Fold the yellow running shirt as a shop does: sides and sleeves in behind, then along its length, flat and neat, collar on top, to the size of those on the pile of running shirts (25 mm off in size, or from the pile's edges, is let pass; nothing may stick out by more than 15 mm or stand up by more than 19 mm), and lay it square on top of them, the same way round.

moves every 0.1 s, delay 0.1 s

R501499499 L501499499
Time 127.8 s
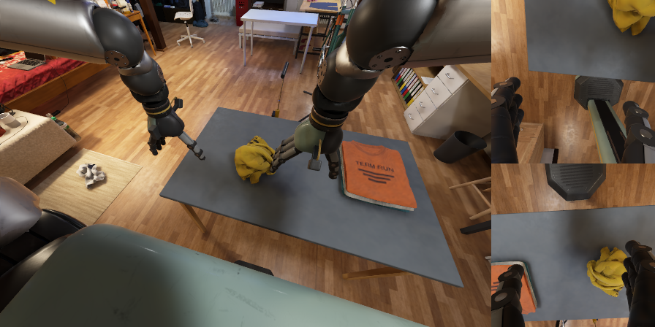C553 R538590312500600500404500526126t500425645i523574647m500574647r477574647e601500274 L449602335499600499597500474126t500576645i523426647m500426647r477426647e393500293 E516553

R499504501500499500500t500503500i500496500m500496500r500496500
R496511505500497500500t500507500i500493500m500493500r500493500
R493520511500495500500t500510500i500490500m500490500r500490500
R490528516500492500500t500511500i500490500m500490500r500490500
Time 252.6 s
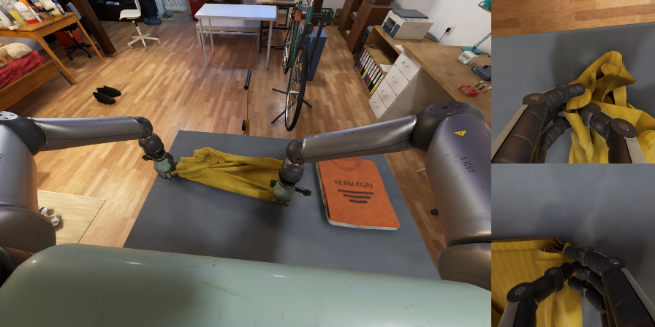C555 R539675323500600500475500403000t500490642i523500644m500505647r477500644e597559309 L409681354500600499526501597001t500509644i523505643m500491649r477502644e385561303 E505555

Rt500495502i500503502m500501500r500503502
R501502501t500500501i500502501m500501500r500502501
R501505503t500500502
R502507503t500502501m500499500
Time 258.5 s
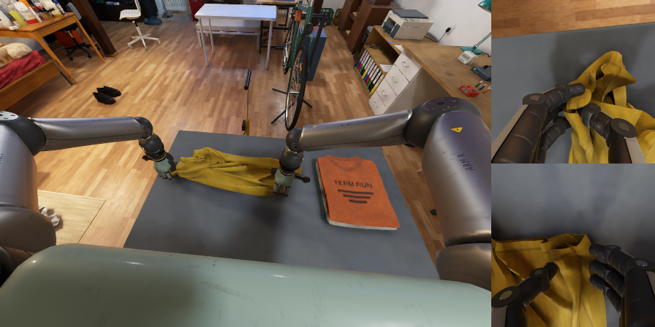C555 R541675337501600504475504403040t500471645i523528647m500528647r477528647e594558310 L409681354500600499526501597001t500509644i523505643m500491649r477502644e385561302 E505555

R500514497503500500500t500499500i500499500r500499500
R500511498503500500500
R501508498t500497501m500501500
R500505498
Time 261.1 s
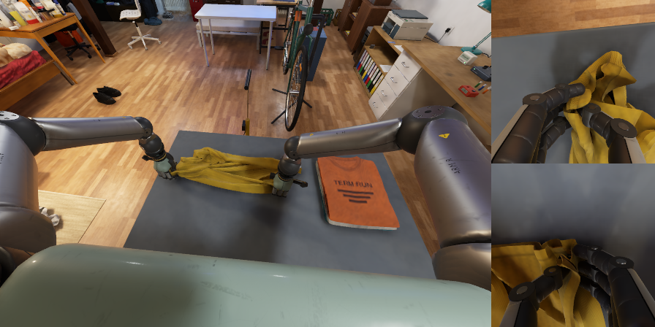C555 R541681337502600508475508403007t500488646i523508647m500513647r477510646e593562310 L409681354500600499526501597001t500509644i523505643m500491649r477502644e385561303 E505555

Ri500493499r500495500
hold
Rr500495500
Rt500502499r500495500
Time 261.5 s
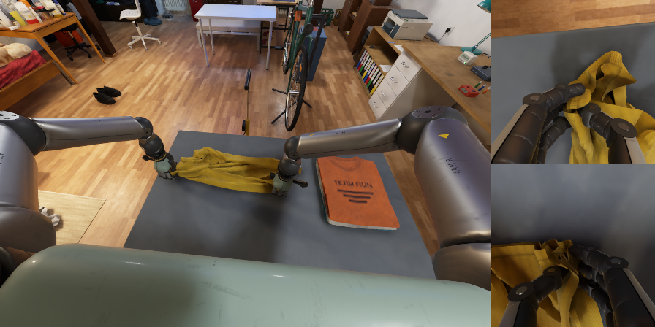C555 R541681337502600508475508403009t500487646i523504647m500513646r477507647e593562310 L409681354500600499526501597001t500509644i523505643m500491649r477502644e385561303 E505555

Rr500495500
Rt500506498i500497499m500499500r500498499
Rt500513495i500493497m500496499r500496498
Rt500520491i500489495m500492498r500492496
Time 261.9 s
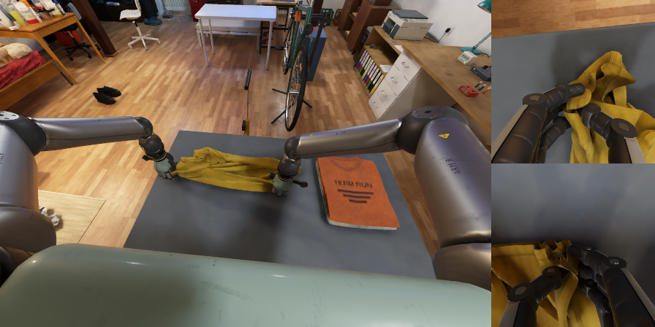C555 R541681337502600508475508403009t500487645i523503647m500513646r477504647e594562310 L409681354500600499526501597001t500509644i523505643m500491649r477502644e385561303 E505555

Rt500520490m500492497r500491496
Ri500490495m500492497
Ri500490495m500491497
hold
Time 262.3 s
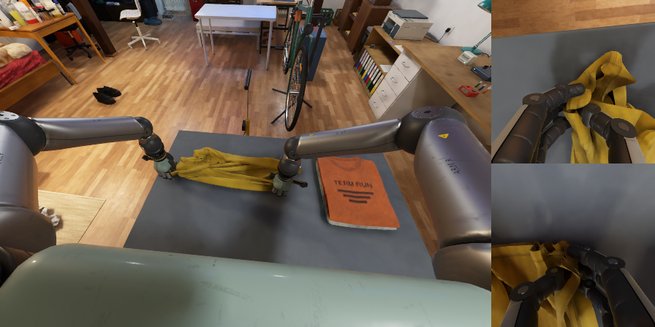C555 R541681337502600508475508403004t500491644i523501646m500512645r477501645e593562310 L409681354500600499526501597001t500509644i523505643m500491649r477502644e385561303 E505555

hold
R502497500 L501494500500499500500
R502491502e499493501 L500488501
R501483503499499500500e498487502 L501481502500499500500
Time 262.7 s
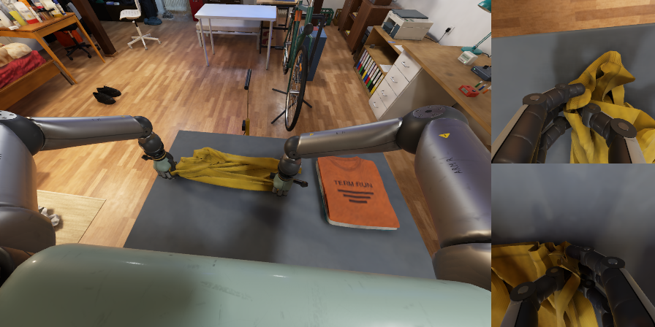C555 R541680337502600508475508404004t500491644i523500646m500513646r477500645e593562310 L409680354500600499525501597001t500509644i523505642m500491649r477503644e385561302 E505555

R501476504498498500500e501482501 L501476501500498500500
R501474505499498501500 L500474501
R501474505499498501500 L501474502500499500500
R501474504498498500500 L501473503500498500500
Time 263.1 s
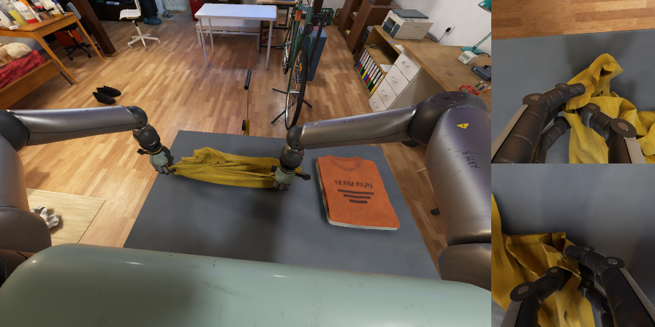C555 R541670339501600506478506403004t500491644i523500646m500513646r477499644e594555310 L409670356500600500523500597001t500509644i523505642m500490649r477504643e383556301 E505555

R502474505498499500500 L501474503500498500500
R501474505498499500500 L501475502
R501474505 L501474502500499500500
R501475504499498501500 L500474502500498500500
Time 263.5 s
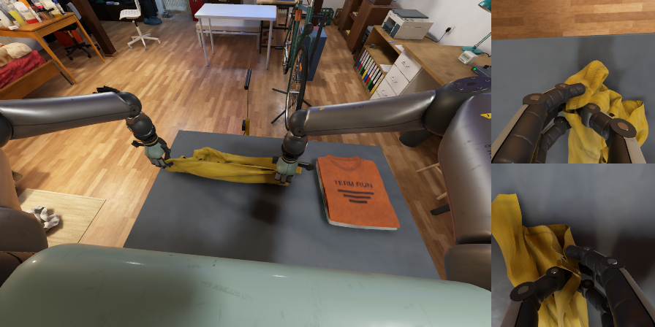C555 R541657342501600503480503402004t500491644i523500646m500513646r477499644e596546309 L409657357500600500521500598001t500509644i523505642m500490649r477504643e381550299 E505555

R501475504498498501500 L500474502500498501500
R501475504498498500500 L501473502500498501500
R501476505 L502475502e503487502
R501480504499499500500 L501480502500499500500
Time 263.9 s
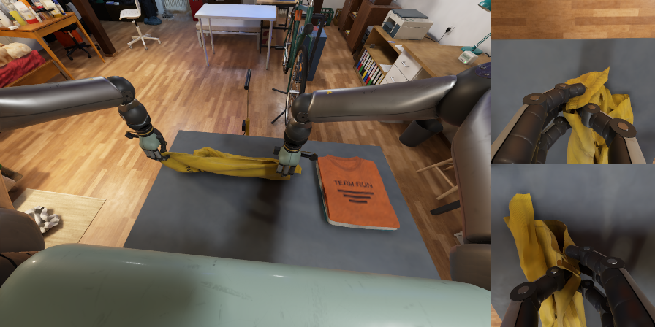C555 R541648344500600501482501402004t500491644i523500646m500513646r477499644e596542308 L409648359500600500518500598001t500509644i523505642m500490649r477504643e380547298 E505555

R501485502 L501485501500499500500
R501492500499499500500 L501492500
hold
hold
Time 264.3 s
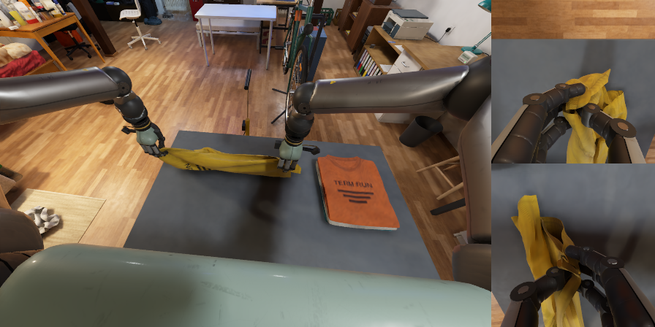C555 R541643345500600500484500401004t500492644i523500646m500513646r477499644e596538308 L409643360500600500517500599001t500509644i523505642m500490649r477504643e380544298 E505555

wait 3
L501498498
hold
L501498498
hold
hold
L501499499
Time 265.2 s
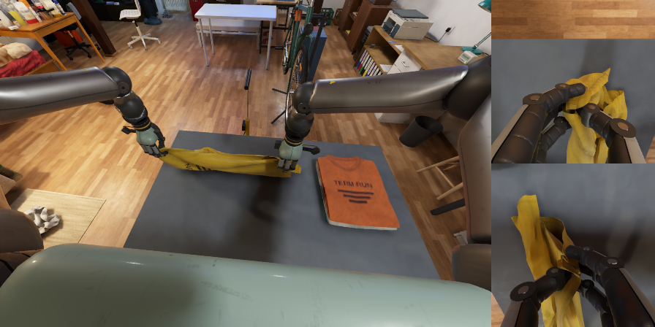C555 R541643345500600500484500401004t500492644i523500646m500513646r477499644e596538308 L410643359500600500517500599001t500509644i523505642m500490649r477504643e380544298 E505555

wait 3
R501493502501500500500 L501492501501499500500
R501486506502500500500e498490499 L501485504502499500500
R502478510503499500500e498485498 L501477508503499500500
R502473512503498500500 L502471510503499499500
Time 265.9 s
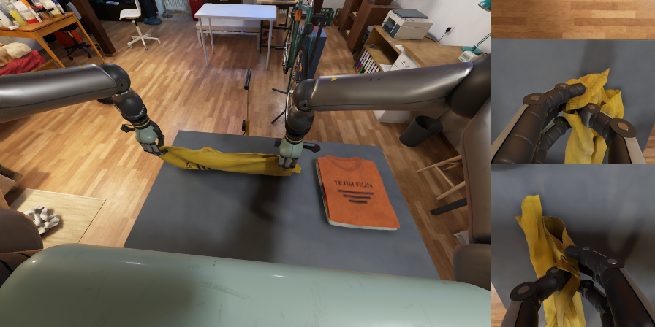C555 R541639348500600502484502401004t500492644i523500646m500513646r477499644e596534307 L410639361500600501516499599001t500509644i523505642m500490649r477504643e380541297 E505555

R502470514503499500500 L502469511503499499500
R502470514504499500500 L502469512504498500500e506482502
R502470514504498499500 L502469512504498500500e507480502
R502470514504498499500 L502469511503499500500
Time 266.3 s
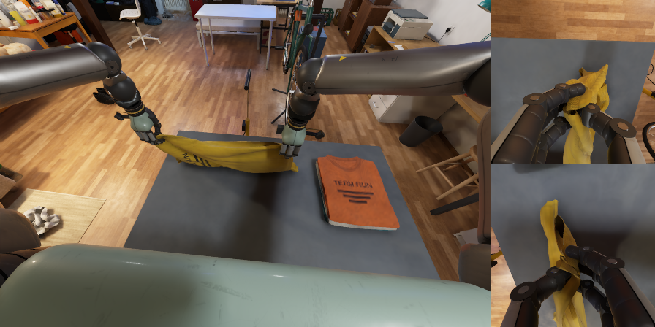C555 R542628353500600506486506401004t500492644i523500646m500513646r477499644e596529306 L410628366501600506514494599001t500509644i523505642m500490649r477504643e381537297 E505555

R501469514504499500500 L501469511503499500500
R502470514503499500500 L501469512504498500500e507485502
R502470514503499499500 L502470512504498500500e509481502
R502470514504498499500 L502470512504498499500e510483503
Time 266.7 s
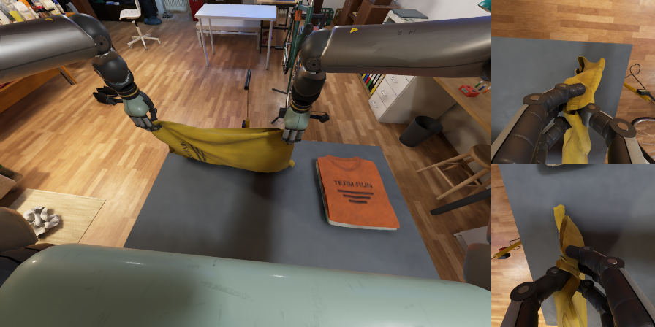C555 R542615360501599511488511401004t500492644i523500646m500513646r477499644e594523304 L410615372501599511512489599001t500509644i523505642m500490649r477504643e383530297 E505555

R502470514504498500500 L501470512504499499500
R502470515504499500500 L502469513504499500500
R502471515504499499500e488483497 L502470513504498500500
R502471515504499499500e485478495 L502470514504498500500e513485505
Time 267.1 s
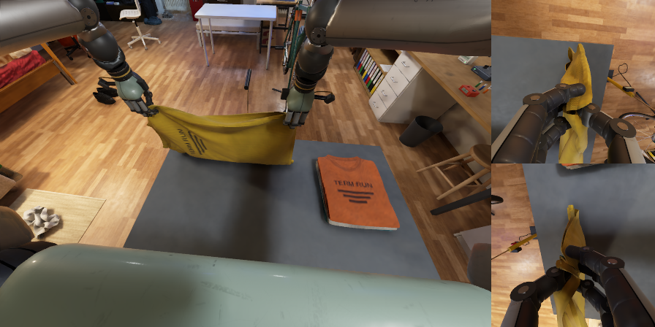C555 R542600368501598518491518402004t500492644i523500646m500513646r477499644e590514302 L411600379501598518509482598001t500508644i523505642m500490649r477504643e387522297 E505555

R502471516505499500500e487481495 L502471514504499500500e514482504
R502472515505499500500 L502470514505500500500e513485503
R503471515506500500500 L502470514506500499500e511489503
R502471516506500499500 L502471515506500499500
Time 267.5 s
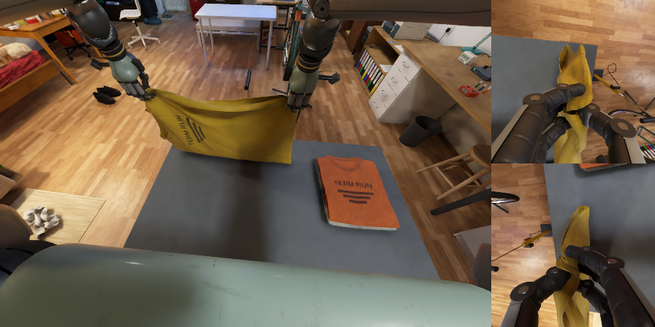C555 R543590375502597523492523403004t500492644i523500646m500513646r477499644e587508300 L411590385502597523508477597001t500508644i523505642m500490649r477504643e390517297 E505555

R501472516506500499500 L502471515506500500500
R501472517506500500500 L502471516506500500500
R502472517506500500500 L502472516506500500500
R503472517506500499500 L503472516506500500500
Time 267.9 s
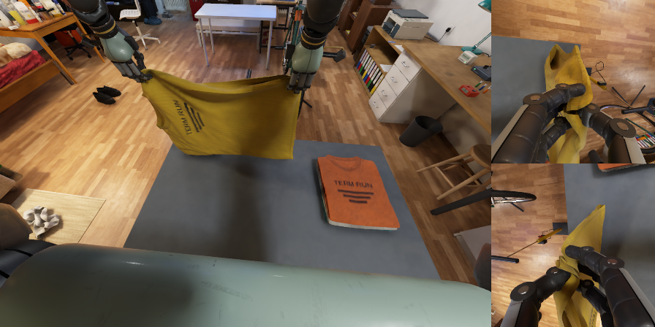C555 R543577383502595532492532405004t500492644i523500646m500513646r477499644e583504298 L411577393503595531508469595001t500508644i523505642m500490649r477504643e394513298 E505555

R503472517506500499500 L503471517506500500500
R502473516506500500500 L502471517506500499500
R502473516506500500500 L502473516506500499500
R502472517506500499500 L502473516506500500500
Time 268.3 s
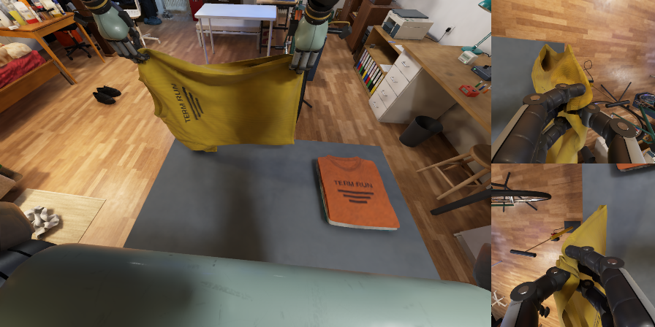C555 R543565391503592539493539408004t500492644i523500646m500513646r477499644e578501297 L412565402503592539508461592001t500508644i523505642m500490649r477504643e400509300 E505555

R502472517507500499500 L502472517506500500500
R502473516506500500500 L502472516506500500500
R503479513505500500500 L503478512505500500500
R502485509504500500500 L503484509504500500500
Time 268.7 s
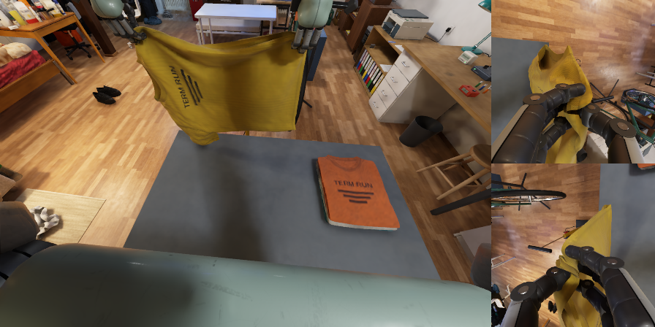C555 R544553400504588547493547412004t500492644i523500646m500513646r477499644e572499297 L412553410504588547507453588001t500508644i523505642m500490649r477504643e408506303 E505555

R501491504 L502491504
hold
L500499497
hold
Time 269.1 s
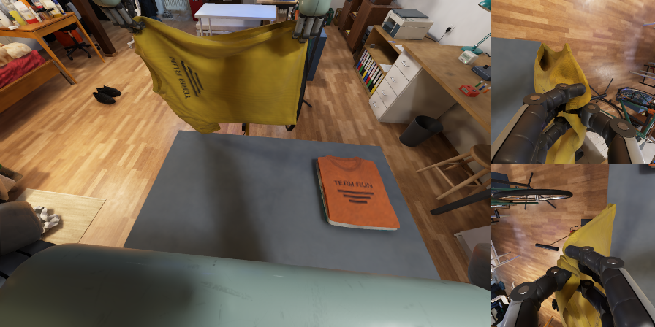C555 R544549403504587550493550414004t500492644i523499646m500513646r477499644e569499297 L412549413504587550508450586001t500508644i523505642m500490649r477504643e411505304 E505555

hold
hold
R502499497
R503499497 L502499497
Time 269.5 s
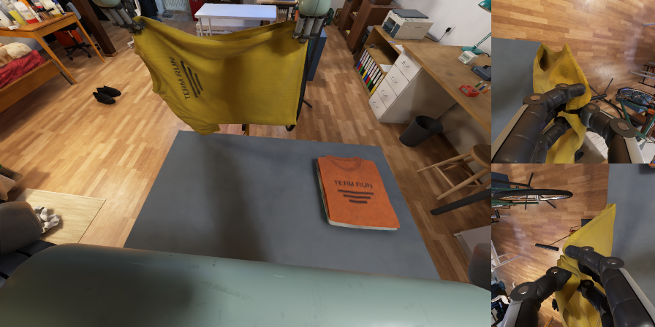C555 R544549403504587550493550414004t500492644i523499646m500513646r477499644e569499297 L412549413504587550508450586001t500508644i523505642m500490649r477504643e411505304 E505555

hold
L501499497
hold
hold
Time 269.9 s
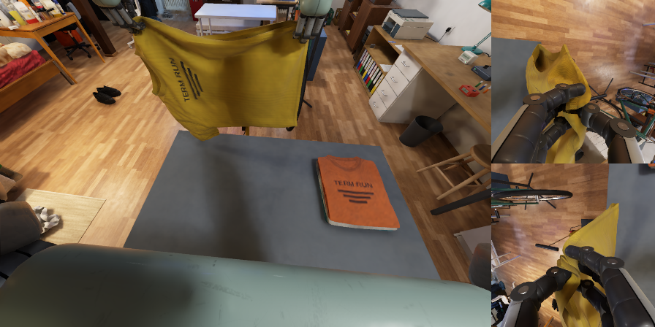C555 R544549402504587550493550414004t500492644i523499646m500513646r477499644e570499297 L412549413504587550508450586001t500508644i523505642m500490649r477504643e411505304 E505555

hold
hold
R501500497
hold
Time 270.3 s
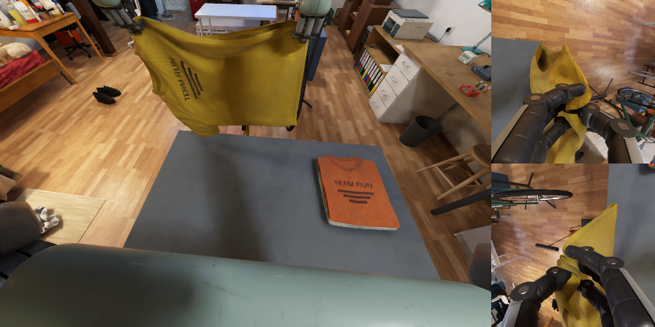C555 R544549402504587550493550414004t500492644i523499646m500513646r477499644e570499297 L412549413504587550507450586001t500508644i523505642m500490649r477504643e411505304 E505555

hold
hold
hold
hold
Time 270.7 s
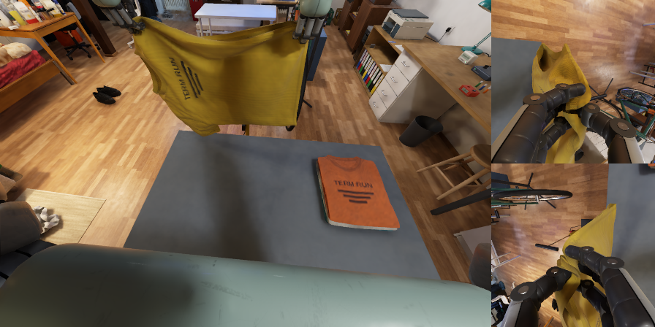C555 R544549402504587550493550414004t500492644i523499646m500513646r477499644e570499297 L412549413504587550508450586001t500508644i523505642m500490649r477504643e411505304 E505555

hold
hold
hold
hold
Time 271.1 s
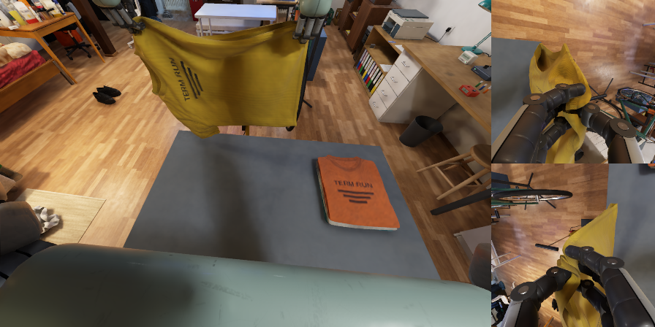C555 R544549402504587550493550414004t500492644i523499646m500513646r477499644e570499297 L412549413504587550508450586001t500508644i523505642m500490649r477504643e411505304 E505555

hold
hold
hold
hold
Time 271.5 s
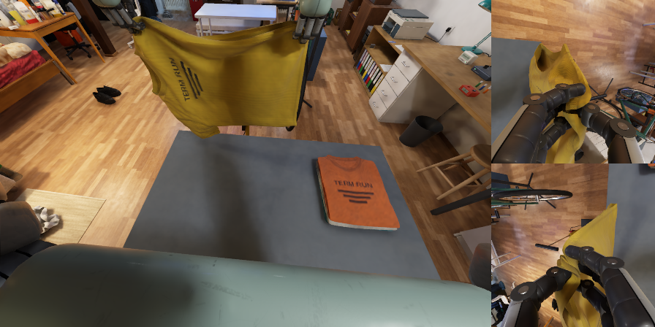C555 R544549402504587550493550414004t500492644i523499646m500513646r477499644e570499297 L412549413504587550508450586001t500508644i523505642m500490649r477504643e411505304 E505555

hold
hold
hold
hold
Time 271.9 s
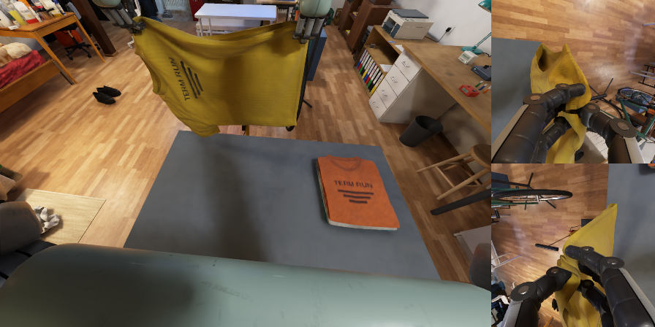C555 R544549402504587550493550414004t500492644i523499646m500513646r477499644e570499297 L412549413504587550508450586001t500508644i523505642m500490649r477504643e411505304 E505555

hold
hold
R503505500 L501503499
R504511501 L500507501
R505519503 L500512503
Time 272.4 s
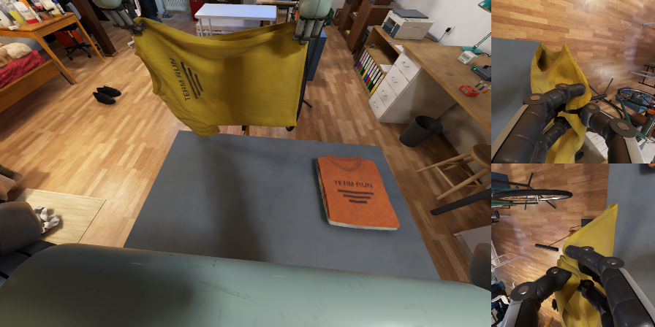C555 R544551403504587550493550414004t500492644i523499646m500513646r477499644e570499298 L412550413504587550508450586001t500508644i523505642m500490649r477504643e411506304 E505555

R506524504 L500515504
R506526501 L500518501
R505526496 L500520496
R503525489499500500500 L500519489499500500500
